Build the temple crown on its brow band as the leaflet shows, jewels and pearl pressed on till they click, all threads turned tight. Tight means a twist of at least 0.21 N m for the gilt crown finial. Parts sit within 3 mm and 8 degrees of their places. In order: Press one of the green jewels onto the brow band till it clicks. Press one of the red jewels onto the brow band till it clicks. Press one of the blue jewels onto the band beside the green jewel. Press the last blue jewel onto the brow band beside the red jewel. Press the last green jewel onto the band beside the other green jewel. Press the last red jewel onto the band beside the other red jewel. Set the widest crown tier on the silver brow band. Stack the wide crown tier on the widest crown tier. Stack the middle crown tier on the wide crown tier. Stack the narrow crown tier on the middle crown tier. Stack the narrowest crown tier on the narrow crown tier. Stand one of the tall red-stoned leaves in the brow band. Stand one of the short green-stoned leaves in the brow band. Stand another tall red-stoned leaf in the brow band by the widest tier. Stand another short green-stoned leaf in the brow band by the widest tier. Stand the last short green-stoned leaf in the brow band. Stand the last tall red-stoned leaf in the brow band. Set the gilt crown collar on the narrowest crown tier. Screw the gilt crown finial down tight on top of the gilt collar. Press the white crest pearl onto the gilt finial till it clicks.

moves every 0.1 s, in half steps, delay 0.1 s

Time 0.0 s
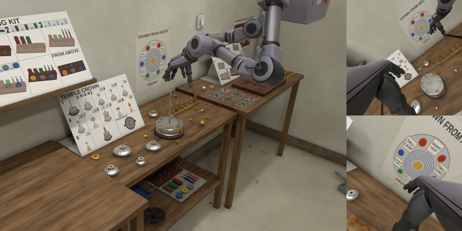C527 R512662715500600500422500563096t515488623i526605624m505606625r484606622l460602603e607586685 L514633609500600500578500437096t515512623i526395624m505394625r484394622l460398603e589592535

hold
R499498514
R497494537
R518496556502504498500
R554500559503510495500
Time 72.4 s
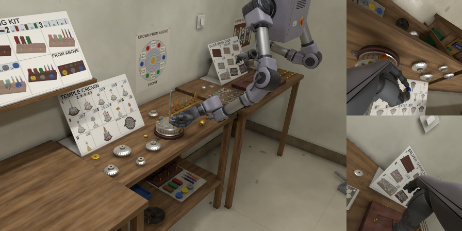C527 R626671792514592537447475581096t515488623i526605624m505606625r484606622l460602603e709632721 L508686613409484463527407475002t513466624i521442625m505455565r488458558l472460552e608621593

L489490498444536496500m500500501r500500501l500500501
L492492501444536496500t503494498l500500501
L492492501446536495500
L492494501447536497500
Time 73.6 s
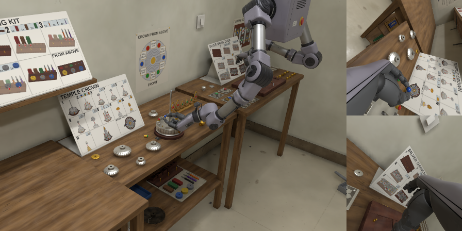C527 R626671792514592537447475581096t515488623i526605624m505606625r484606622l460602603e709632721 L500687620417500556541433562002t513466624i521442626m505455565r488458558l472460553e596613585

L481514518446536504500t503487496i499512495
L485518517446536504500t503486496i499512495l500499499
L488520514448536503500m500500499r500500499
L492528514450534503500t504488496i499511496
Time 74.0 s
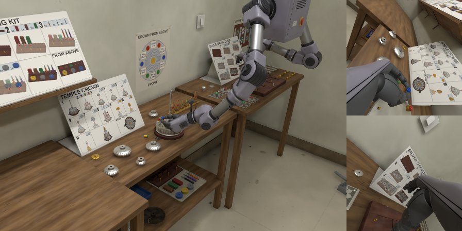C527 R626671792514592537447475581096t515488623i526605624m505606625r484606622l460602603e709632721 L496692624433523571560462570001t513465624i521443625m505455564r488457556l472460551e590613585

L496532509456530504500t504487496i499512495
L499524506474520503500
Li499513495
L500500500498500498500t504489497i499511496
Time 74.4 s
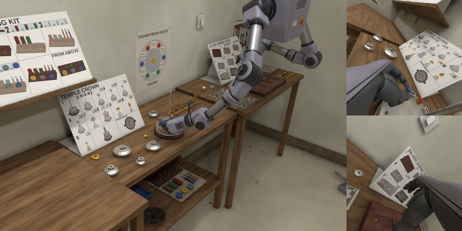C527 R626671792514592537447475581096t515488623i526605624m505606625r484606622l460602603e709632721 L496697626446540574574481565001t513465624i521443625m505455563r488457556l472459551e586614587

Lt503493498i499507497
L500500500t503494499i499506498m500500501r500500501l500501501
Lm500500502r500501502
L500506498502500502500
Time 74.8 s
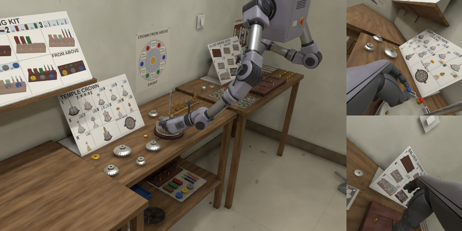C527 R626671792514592537447475581096t515488623i526605624m505606625r484606622l460602603e709632721 L496697626446541573573481565002t514466625i521442625m505455563r488457556l472460551e586614587

L502512498505500503500m500500502r500501502l500500501
L502514498507500503500
L502512500
L502510500
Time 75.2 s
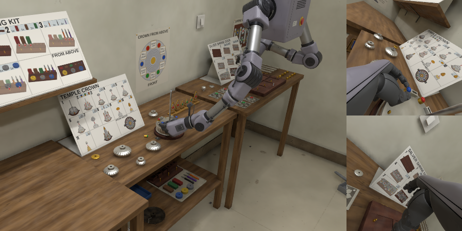C527 R626671792514592537447475581096t515488623i526605624m505606625r484606622l460602603e709632721 L496699625445538574574480565002t514466625i521442625m505455566r488458558l472460553e586615588

L502510500
L500508500
L498504500
hold
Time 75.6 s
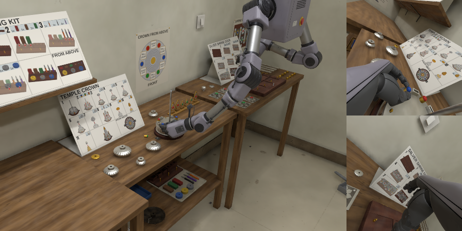C527 R626671792514592537447475581096t515488623i526605624m505606625r484606622l460602603e709632721 L497701625445538575574480565002t514466625i521442626m505455566r488458559l472460553e586617590

L500502500
hold
hold
Lt500495498i499505498
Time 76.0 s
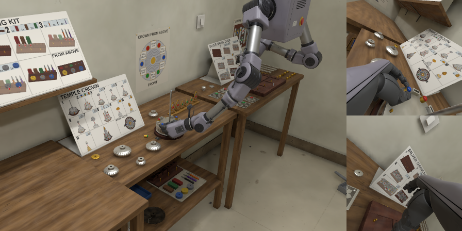C527 R626671792514592537447475581096t515488623i526605624m505606625r484606622l460602603e709632721 L496701625445538575573480565002t515466625i521442626m505455566r488458559l472460553e586617590

Lt500498500i500502500
Lt500501500i500499500
hold
L500500500t500501500i500499500
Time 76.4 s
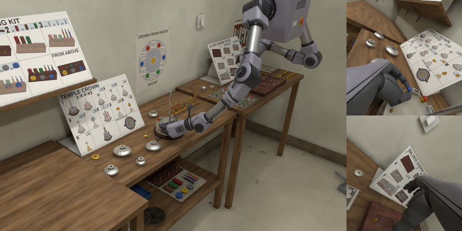C527 R626671792514592537447475581096t515488623i526605624m505606625r484606622l460602603e709632721 L496701625445538574573480565004t515467625i522441626m505455566r488458559l472460553e586617590

Lt500501500i500499500
Lt500503500i500497500
Lt500505500i500495500m500501503r500501502l500501502
Li500496500m500501505r500501505l500501504
Lt500502500i500498500m500500506r500501505l500501504
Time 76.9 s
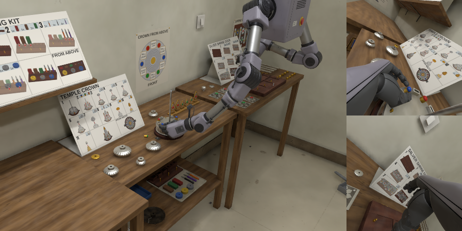C527 R626671792514592537447475581096t515488623i526605624m505606625r484606622l460602603e709632721 L497701625445538574573480565008t515470625i522438626m505456566r488459559l472460553e586617590

Lm500500505r500501505l500501504
Ll500501503
Lm500500502
Lm500500501r500500501
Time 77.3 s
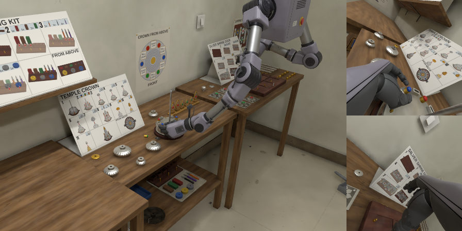C527 R626671792514592537447475581096t515488623i526605624m505606625r484606622l460602603e709632721 L496701625445538574573480565011t515472625i522436626m505456573r489460565l473462559e586617590

L500496500t500499499
L500488498495500497500
L500480500488500492500
L498474502486500490500
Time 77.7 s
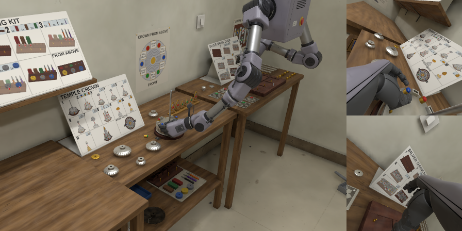C527 R626671792514592537447475581096t515488623i526605624m505606625r484606622l460602603e709632721 L496700625445540573573480565010t515471624i522436626m505456574r489460566l473462559e586616589

L497472505486500490500
L495480507486500490500
L497492507488500490500
L499500506493500493500
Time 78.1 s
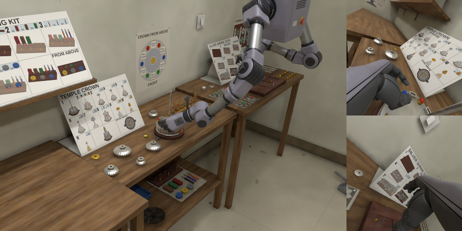C527 R626671792514592537447475581096t515488623i526605624m505606625r484606622l460602603e709632721 L496696626449552569572481567010t515471624i522436626m505456574r489460566l473462559e587611584

L500500502
hold
hold
L502502500t500499500i500503500
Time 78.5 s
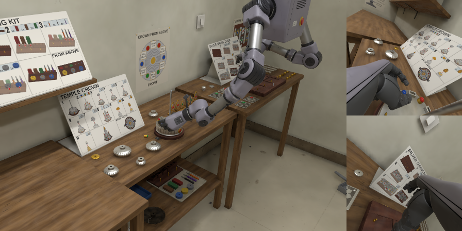C527 R626671792514592537447475581096t515488623i526605624m505606625r484606622l460602603e709632721 L496696626450555567571481568010t515471624i522436626m505456574r489460566l473462559e587611584

L502504500t500496500i499506500
L502504500
L500504500t500496500i499506499
L500504500t500496500i499506499
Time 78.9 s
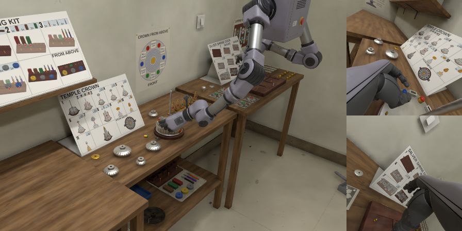C527 R626671792514592537447475581096t515488623i526605624m505606625r484606622l460602603e709632721 L496696626450555567571481568004t515468624i521441626m505456574r489460566l473462559e588611584

L500504500i499506500
L500506500t500496500
L500508500t500496500i499505500
L500510500t500496500
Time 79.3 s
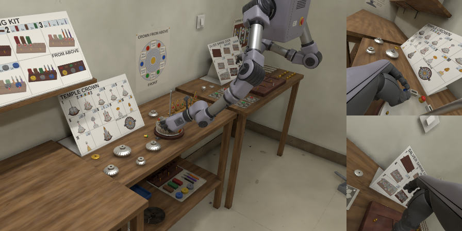C527 R626671792514592537447475581096t515488623i526605624m505606625r484606622l460602603e709632721 L496698626450554567571481568000t515464624i521447626m505456574r489460566l473462559e588612585

L500512500t500496500
L500514502t501495498i500506497
L502516502t500493497i499508497m500500499r500500498l500500499
Lt500492497m500500498l500500498
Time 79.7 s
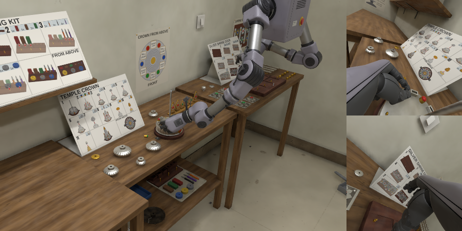C527 R626671792514592537447475581096t515488623i526605624m505606625r484606622l460602603e709632721 L495699626450554568571482568000t516464625i521450625m505456574r489460566l473462559e587613586

Lm500500497r500500497
Lr500499498
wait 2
L506514501
L506516501
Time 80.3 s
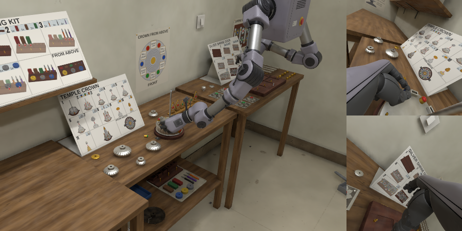C527 R626671792514592537447475581096t515488623i526605624m505606625r484606622l460602603e709632721 L495699626450554568571481568000t516464625i521451625m505456571r489459563l473462557e587613586

hold
L507516503
Lt500489497i499507497m500500499r500500499l500500499
Lt500488496i499508496m500500498
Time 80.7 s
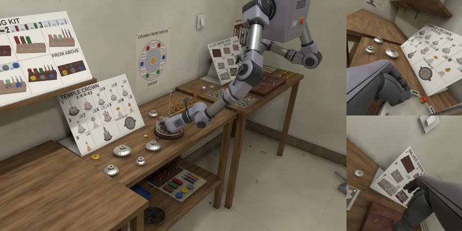C527 R626671792514592537447475581096t515488623i526605624m505606625r484606622l460602603e709632721 L495699626450553568571481568000t516465625i521451625m505456571r489459563l473462557e587613586

L507516503t500487496i499509496l500499498
Lt500486495i499510495r500500499
L507512503m500500499
L506492501500500498500t500492497i500504498m500500501r500500501l500500501
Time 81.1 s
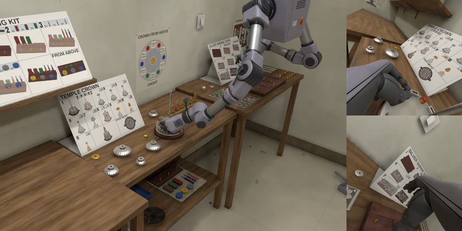C527 R626671792514592537447475581096t515488623i526605624m505606625r484606622l460602603e709632721 L495699626450553568571481568000t516464624i521452625m505456569r489459561l473461555e587613586

L504472499504496497500t499503500i501490501m500500503r500501503l500501503
L497466494519480494500t500513501i502481501m500500505r500501505l500501504
L490472490535464494500t500514501i502481501m500500504
L490486488545456492500
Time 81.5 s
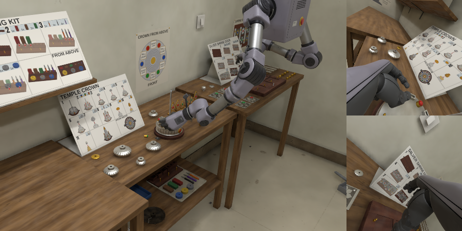C527 R626671792514592537447475581096t515488623i526605624m505606625r484606622l460602603e709632721 L495693625445549568564473572006t515469624i522439625m505456572r489460565l473462558e588610584

L489492486545454492500m500500501l500500501
L487492484545454490500
L487492484545456490500
L485488484547456491500
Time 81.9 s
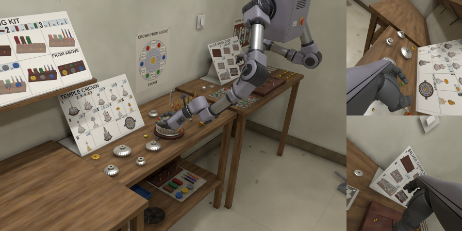C527 R626671792514592537447475581096t515488623i526605624m505606625r484606622l460602603e709632721 L492691621427532560536444574016t515475624i522431626m505456574r489460566l473462560e591612585

L483486485545456490500
L483488487545456488500
L484490489545456488500
L484494491544456486500
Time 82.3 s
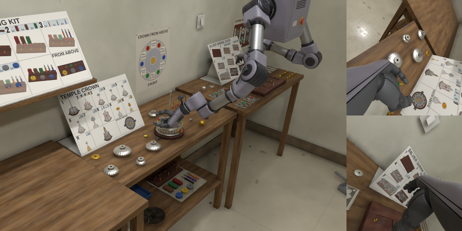C527 R626671792514592537447475581096t515488623i526605624m505606625r484606622l460602603e709632721 L488688618413522545512422561017t515476624i522431626m505456574r489460566l473462560e591613585

L485498495544456484500
L488504500543456482500
L489506504543456482500
L485508507542456482500
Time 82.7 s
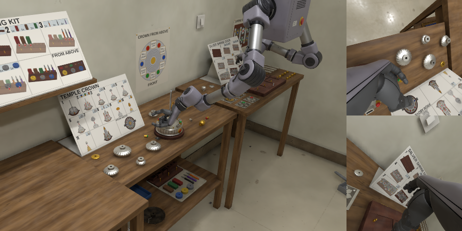C527 R626671792514592537447475581096t515488623i526605624m505606625r484606622l460602603e709632721 L485688616404522520484405528017t515476624i522431626m505456574r489460566l473462560e588612585

L483510507541456480500
L483512507543458478500
L485514505544460476500
L487514504546460475500
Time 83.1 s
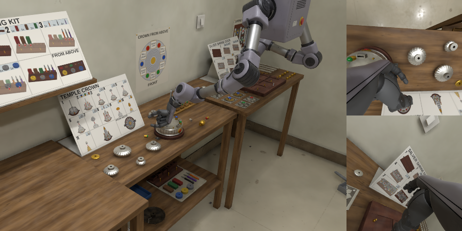C527 R626671792514592537447475581096t515488623i526605624m505606625r484606622l460602603e709632721 L481690617406533498467406490017t515476624i522431626m505456574r489460566l473462560e582613587

L489514504546462473500
L487514504546464473500
L484512503546464473500
L481514506546462475500
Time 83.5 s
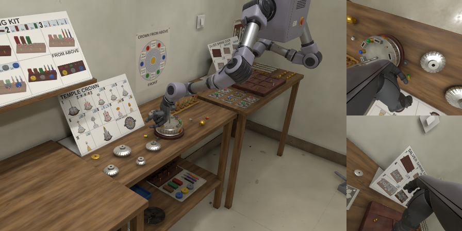C527 R626671792514592537447475581096t515488623i526605624m505606625r484606622l460602603e709632721 L479694617415552487460423451017t515476624i522431626m505456574r489460566l473462560e574609586

L479516508549462477500
L481520509549462479500
L487522508547462477500
L494524509547462477500
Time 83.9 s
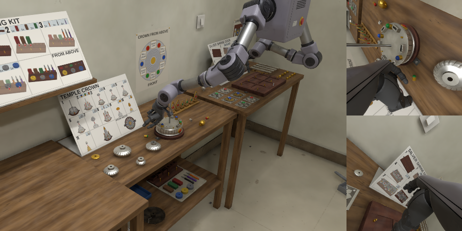C527 R626671792514592537447475581096t515488623i526605624m505606625r484606622l460602603e709632721 L475698618429569487468452418017t515476624i522431626m505456574r489460566l473462560e566607588

L499522508547462479500
L503518508547462479500
L501512508549462481500
L496510509548460485500
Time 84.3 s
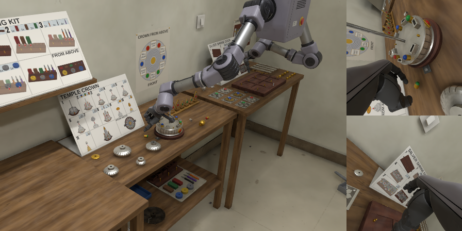C527 R626671792514592537447475581096t515488623i526605624m505606625r484606622l460602603e709632721 L476703620443582495489486402017t515476624i522431626m505456574r489460566l473462560e562608592

L491508508545464490500
L495506505530478495500
L496502503
hold
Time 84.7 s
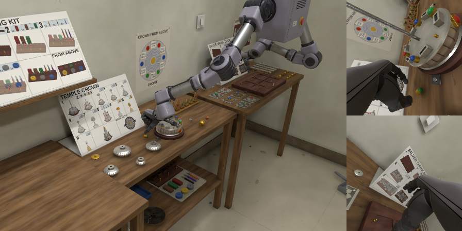C527 R626671792514592537447475581096t515488623i526605624m505606625r484606622l460602603e709632721 L475705622448585505510512401017t515476624i522431626m505456574r489460566l473462560e559610596

hold
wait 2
L502500500
hold
hold
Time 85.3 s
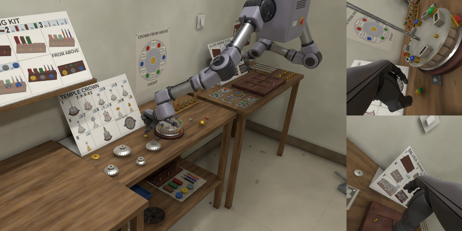C527 R626671792514592537447475581096t515488623i526605624m505606625r484606622l460602603e709632721 L475705622448585506510512401017t515476624i522431626m505456574r489460566l473462560e559611596

hold
L500514502500490498500
L502526502500482498500
L503532504500480500500
L500530500500484500500
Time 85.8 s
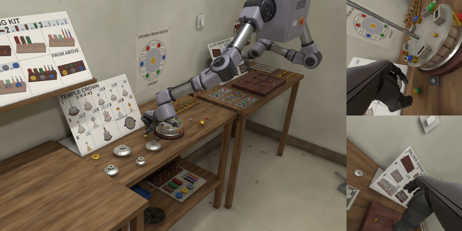C527 R626671792514592537447475581096t515488623i526605624m505606625r484606622l460602603e708632721 L475708622449586502516512402017t515476624i522431626m505456574r489460566l473462560e560612597

L500526500498490500500
L500520500
L500514500
L500510500
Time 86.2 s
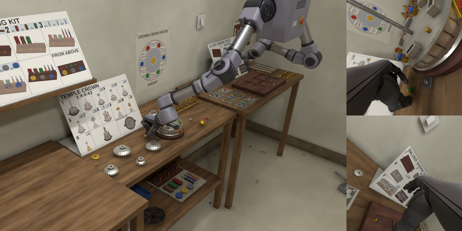C527 R626671792514592537447475581096t515488623i526605624m505606625r484606622l460602603e709632721 L475713622449586498523511403017t515476624i522431626m505456574r489460566l473462560e561616600

hold
hold
hold
Lt501497500i500503500
Lt501496500i500505500
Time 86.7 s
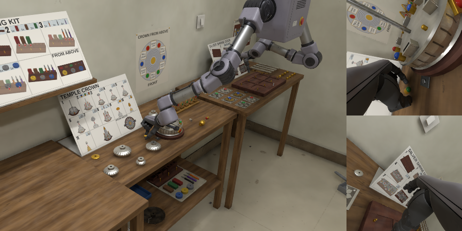C527 R626671792514592537447475581096t515488623i526605624m505606625r484606622l460602603e709632721 L475714622449586497524511403016t514475624i522431626m505456574r489460566l473462560e560617601

hold
L500502502502500500500t501496500i500505500
Lt501496500i500505500
Li500505500
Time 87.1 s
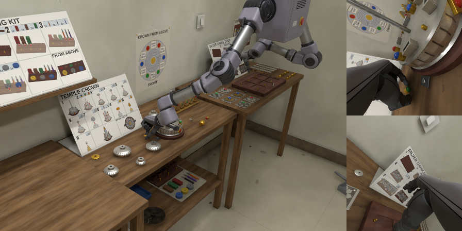C527 R626671792514592537447475581096t515488623i526605624m505606625r484606622l460602603e709632721 L475714622449586498524511403011t514472624i522436626m505456574r489460566l473462560e560617602

Lt501496500i500505500
Lt501496500i500505500
Lt500496500i499506500
Lt500501500
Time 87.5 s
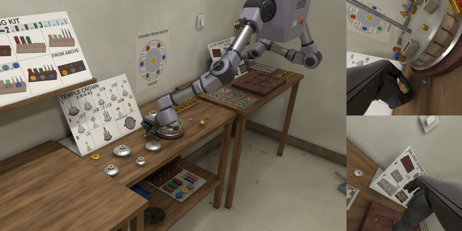C527 R626671792514592537447475581096t515488623i526605624m505606625r484606622l460602603e709632721 L475714622449586498524512404004t515468624i521441626m505456574r489460566l473462560e560617602

L502504498t501496499i500506498r500500499l500500499
Lt501491497i499510495m500500497r500500497l500500498
Lt502486496i499513494l500500497
Lm500500497r500500497
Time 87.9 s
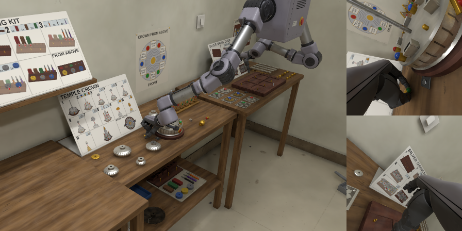C527 R626671792514592537447475581096t515488623i526605624m505606625r484606622l460602603e709632721 L475714622449586498524512404003t515468624i521443626m505456573r489460565l473462559e560617602

L503492495496504499500m500500497r500500497l500500498
L504472491489510498500m500500497l500500498
L506458487477522498500t503489497i499510496m500500497r500500497l500500498
L507456482465536498500t502493499i499507498m500500497r500500497l500500498
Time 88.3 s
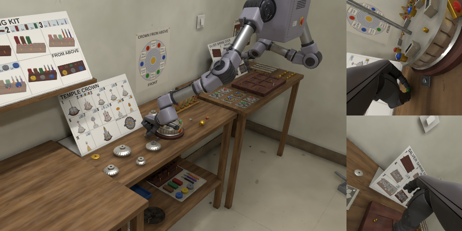C527 R626671792514592537447475581096t515488623i526605624m505606625r484606622l460602603e709632721 L475712621449586497521509403002t514467624i521444625m505456569r489460561l473462556e561615599

L514460477459544497500t502495499i499505498m500500497r500499498l500499498
L519462470455544496500t502494499i499506498
L524462463453546496500t502492498i499508497m500499498r500499499l500499499
L526464463453546496500t502491497i499509497m500499498r500499499l500499498
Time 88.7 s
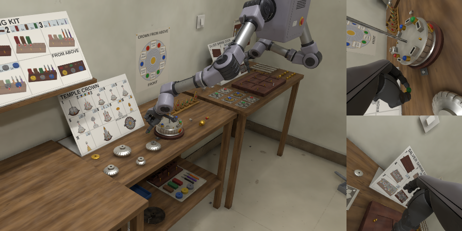C527 R626671792514592537447475581096t515488623i526605624m505606625r484606622l460602603e709632721 L478703616449585487492480402002t514467624i521443626m505456566r488459559l473462553e562606590

L530466464453548496500t502490497i499511496r500499498
L534468465455546496500t502489496i499512495
L535470469455546496500t503488496i499513495m500500499r500499499l500499499
L536472475455546496500r500499499
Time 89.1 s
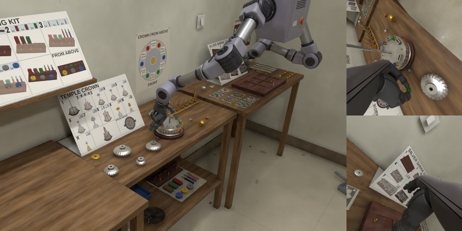C527 R626671792514592537447475581096t515488623i526605624m505606625r484606622l460602603e709632721 L484695608444580477460451423002t514467624i521444626m505455564r488458557l472461552e561595583

L538476483455546496500t503487496
L541480489455544496500
L542482494453544496500
L541486501453546496500
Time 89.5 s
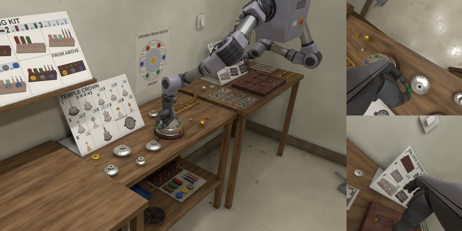C527 R626671792514592537447475581096t515488623i526605624m505606625r484606622l460602603e709632721 L492690604438573472438432460002t514467624i521444626m505455563r488457556l472460551e561589580

L538490509455546496500
L538494518455544496500
L535498524453546496500
L534502530453546498500
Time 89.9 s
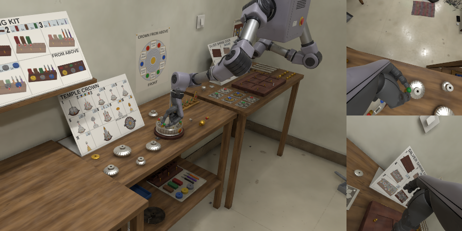C527 R626671792514592537447475581096t515488623i526605624m505606625r484606622l460602603e708632721 L500687605430565471431428507002t514467624i521444626m505455563r488457556l472460551e573602582

L533506537453546498500
L531512539453544496500
L528516542453546496500
L524520544453546496500
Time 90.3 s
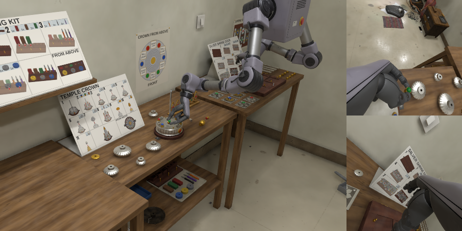C527 R626671792514592537447475581096t515488623i526605624m505606625r484606622l460602603e708632721 L506687612422558476439440552002t514467624i521444626m505455563r488457556l472460551e592625597

L520524543453548496500
L516528542453548498500
L513534536457544498500
L512540530465536498500
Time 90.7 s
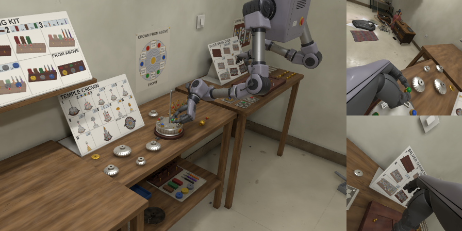C527 R626671792514592537447475581096t515488623i526605624m505606625r484606622l460602603e708632721 L510691621417553484462465585002t514467624i521444626m505455563r488457556l472460551e606635614

L506534521477524498500
L504520509
hold
Lt503491498i499509497
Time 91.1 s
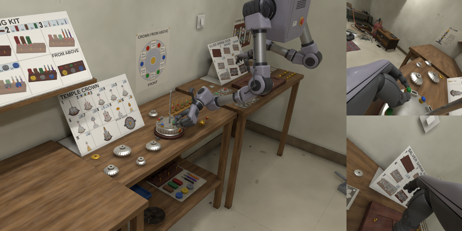C527 R626671792514592537447475581096t515488623i526605624m505606625r484606622l460602603e708632721 L512697625415552490478482596002t514467624i521444626m505455563r488457556l472460551e610638620

Lt503495499i499505498
L500504498m500500501r500500501l500501501
L499510496500500502500m500500502r500501502l500501502
L499514496501500504500
